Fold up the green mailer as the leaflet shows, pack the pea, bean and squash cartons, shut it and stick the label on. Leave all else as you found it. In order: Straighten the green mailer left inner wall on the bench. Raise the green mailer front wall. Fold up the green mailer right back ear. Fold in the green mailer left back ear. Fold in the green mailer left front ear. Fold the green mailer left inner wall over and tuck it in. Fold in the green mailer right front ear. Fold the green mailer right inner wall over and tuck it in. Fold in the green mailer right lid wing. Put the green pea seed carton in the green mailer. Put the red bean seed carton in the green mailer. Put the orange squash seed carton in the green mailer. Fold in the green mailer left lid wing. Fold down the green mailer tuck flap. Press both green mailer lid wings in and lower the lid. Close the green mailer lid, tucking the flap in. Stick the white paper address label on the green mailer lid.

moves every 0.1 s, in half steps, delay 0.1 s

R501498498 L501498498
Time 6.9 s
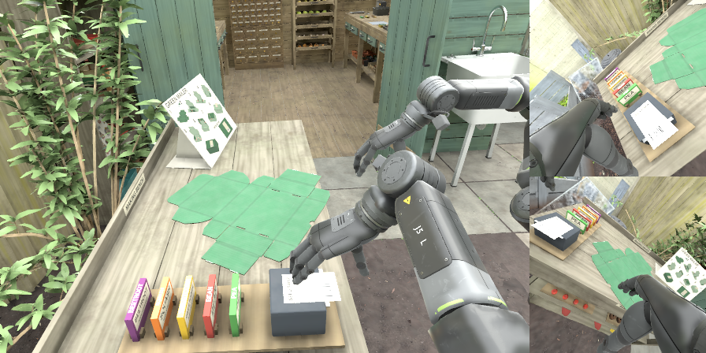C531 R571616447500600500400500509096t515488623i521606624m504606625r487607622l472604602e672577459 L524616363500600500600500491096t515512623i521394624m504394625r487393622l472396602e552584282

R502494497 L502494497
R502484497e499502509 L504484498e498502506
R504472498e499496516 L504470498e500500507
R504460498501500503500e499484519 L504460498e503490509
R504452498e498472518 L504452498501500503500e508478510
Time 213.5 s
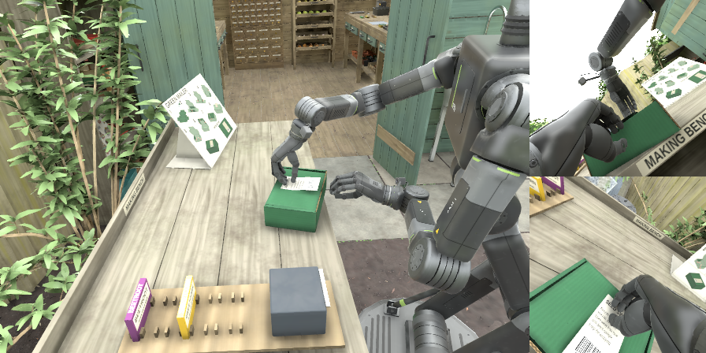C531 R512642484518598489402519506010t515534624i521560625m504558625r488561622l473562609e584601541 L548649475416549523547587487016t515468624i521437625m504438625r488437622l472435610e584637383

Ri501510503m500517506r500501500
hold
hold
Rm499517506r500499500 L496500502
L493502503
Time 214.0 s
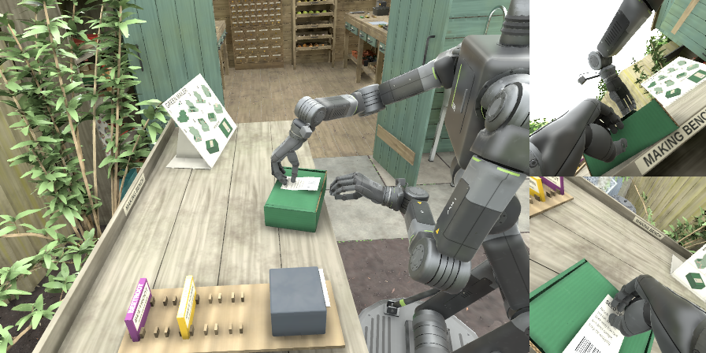C531 R512641484518598488402519506010t515534624i521560626m504559625r488561622l473562609e584601541 L548650475416549524547587487016t515468624i521437625m504438625r488437622l472435610e584637383

Ri501510502 L491502503
hold
Rm499518506
hold
L497500501498500499500
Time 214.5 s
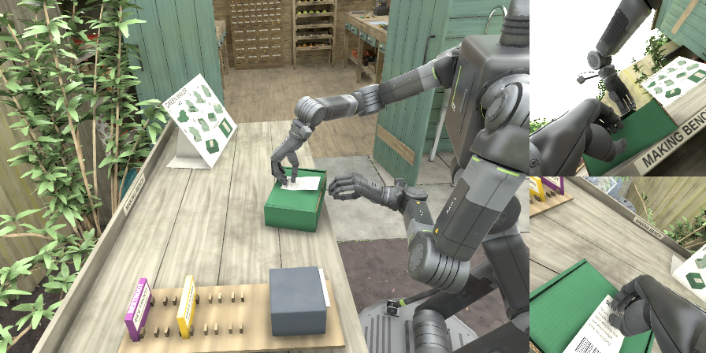C531 R512642484518598488402519506010t515534624i521560626m504559625r488560622l473562609e584601541 L547650476416549524547587487016t515468624i521437625m504438625r488437622l472435610e584637384

R501524503 L496502499
R501518503 L490504500
R504512501i501510501 L483506500501502498500
R519512496499502497500 L477506501
R536512491i500507501e515508513 L477506501500502500500
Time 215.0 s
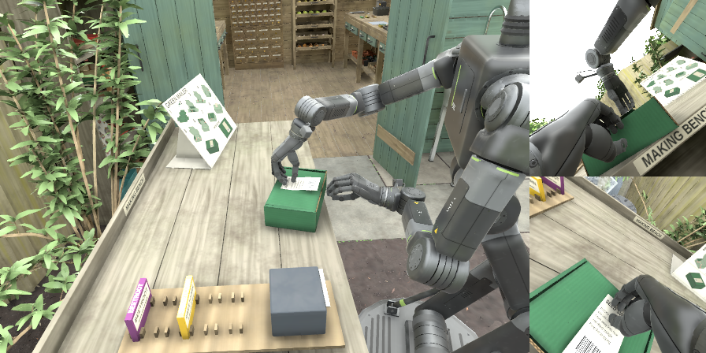C531 R512641484518598488402519507013t515534624i521564626m504561626r488560622l473562609e584601541 L546651476417550524548587486016t515468624i521437625m504438625r488437622l472435610e583637384

R549516485i500502500 L481504504
R559518482499500494500i499493499m500509503 L485502504
R563522483i499491498m501503502 L486500503
R562524484m501499502 L482500505
R558524486m501495501 L478502504i500497501m500497502
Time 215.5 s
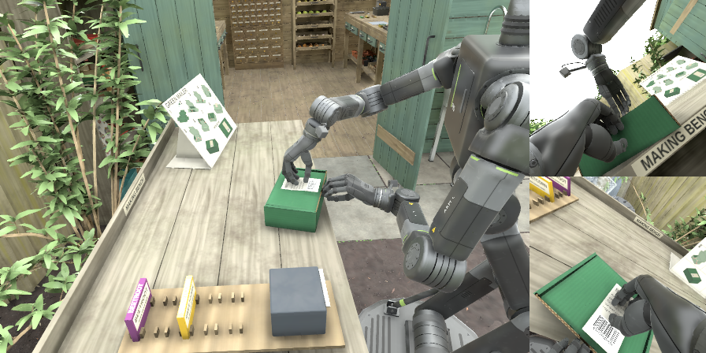C531 R523640480516598489402517508018t515534624i521562625m503573628r488560622l473562609e588603544 L542651476417549525547587486013t515468624i521440624m504440624r488437622l472435610e582636384

R556528485i500499500m500492501 L477504506i500496502
R540528491m500489500 L477504506i500494502m500494503
R519524496m500492499 Li500493503m500493504r499499500
Rm500497500 Li500493502m500493503
Li501493502
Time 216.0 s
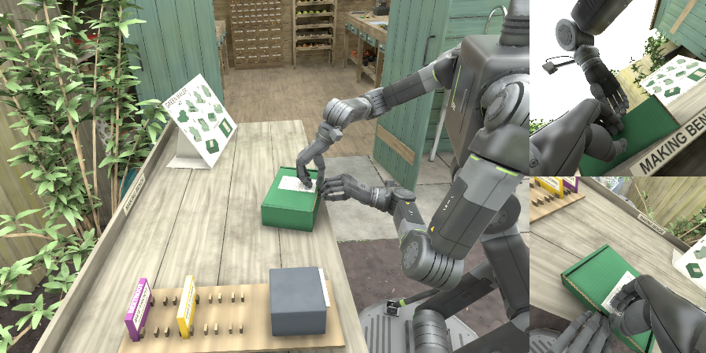C531 R531642478518598489402519508009t514535624i521560625m504558626r488560622l473562609e591606546 L540652477417550525548587486014t515468624i521440625m504440625r487437621l472435610e581636384

hold
Rt501498501m500503502 Li501493501m500494502
R504498501t501491501i501506500m500510502r500505499l500506500 L498498496t500506500i500487501m500488502r501495500l500495500e493498500
R503480499t502484500i501513500m500516501r500512499l500509500 L508496491t500510500i500481501m500482502r501490500l500491500
R502452511t502479500i500513500m500516501l500509500 L513484467497500493500i500482500m500482501
R504420529t503482500i500507500m500511499r500507500l500507500e492460529 L509468431495500482500i500489499m500488500r500495500
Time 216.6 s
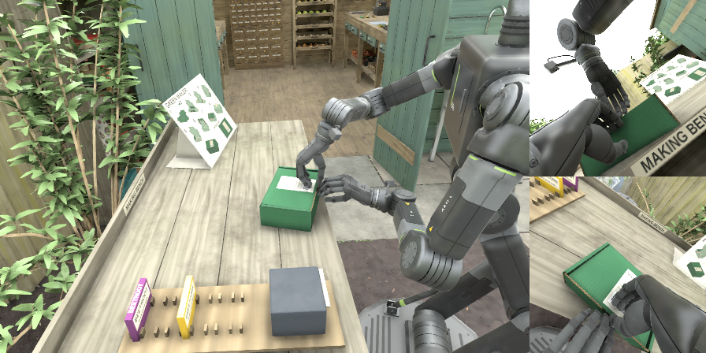C531 R531641478519597488402520508019t514531624i521566625m504565626r488565621l473567609e591605546 L540652476417550524548587486029t515473624i521429626m504430626r488432621l472430610e580636384

R508416559499500502500t501489500i500501500m500502499 L492456402493500475500i500497499m500500499
R508430583498502506500t499502500i500499500 L476454394494502474500i500506500m500507499e476448386
R512452603498502511500t499507500l500501500 L458456396496506478500i500509500m500508499e466430384
R512468610497502515500m500499500 L443460403499510480500e464412383
R511478614496504519500m500499500 L432462409501514481500i500504500e466394384
